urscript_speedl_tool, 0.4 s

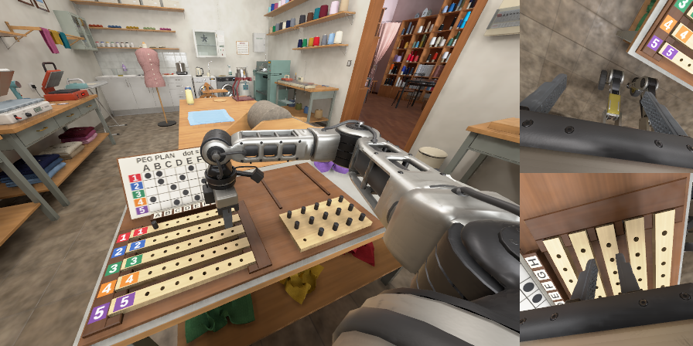R -89 357 325, -1 100 0, 36 0 -93, 28. L -357 253 14, 0 100 0, 81 0 59, 110. Base. Head -36 33. Camera 436, 0 55 84, 100 0 0

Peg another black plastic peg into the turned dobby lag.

speedl(in_tool([0.212, 0.094, -0.003, 0.01, 0.01, 0.00]), a=5) # right
rq_move(190) # right
speedl(in_tool([0.000, 0.000, 0.000, 0.00, 0.00, 0.00]), a=5) # left
rq_move(0) # left
set_base([0.000, 0.000, 0.000])
set_head([0.00, 0.00])
